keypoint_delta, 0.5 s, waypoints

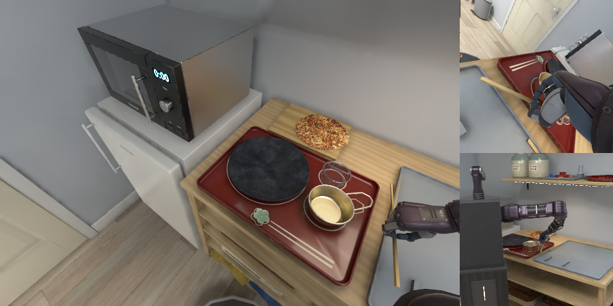R 374 481 171, -6 100 2, -94 -6 33, 0, tips 15 30 91, 17 43 92, 5 38 53, -9 36 47, -18 35 43. Base. Head -10 48. Camera 1381, 0 75 66, 100 0 0

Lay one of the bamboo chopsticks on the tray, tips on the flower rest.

R418500520479499497478495474t501508496i501492495m500500500r500500500l500500500 B500500500
